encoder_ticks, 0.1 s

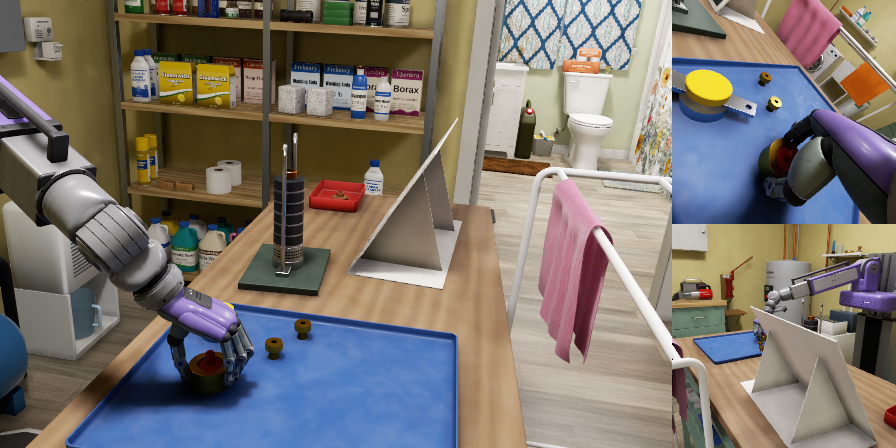R joints 26 72 79 35 -51 -66, 625 -178 28, 0 0 -100, 93 37 0, 49, tips 16 14 123, 21 78 123, 4 78 123, -12 70 120, -27 71 108. Torso joints 705. Base. Camera 908 -838 503, -17 92 -34, 98 19 5
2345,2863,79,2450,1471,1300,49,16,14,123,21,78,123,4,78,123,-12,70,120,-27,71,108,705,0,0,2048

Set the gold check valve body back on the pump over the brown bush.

2343,2902,69,2433,1441,1329,34,19,49,111,21,52,118,4,63,119,-12,65,119,-27,71,108,705,0,0,2048
